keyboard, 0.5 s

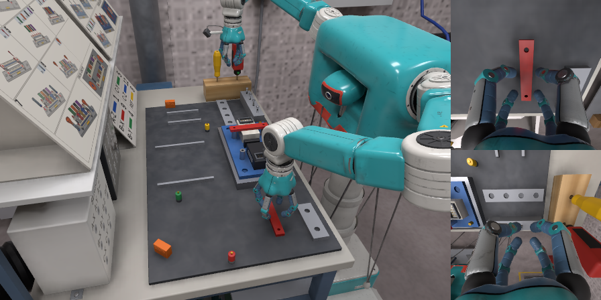R 26 437 1119, 0 100 0, 56 0 83, 24, tips 0 -19 122, 18 0 121, 0 18 121, -18 0 121. L 123 592 558, 0 100 0, 57 0 83, 44, tips 0 29 123, 28 0 123, 0 -28 123, -28 0 123. Base. Camera 636, 0 60 80, 100 -1 0

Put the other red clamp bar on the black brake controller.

R> x24 thumb 0 15 -7 index -20 0 -10 middle 0 -20 -10 ring 20 0 -10 L> f18
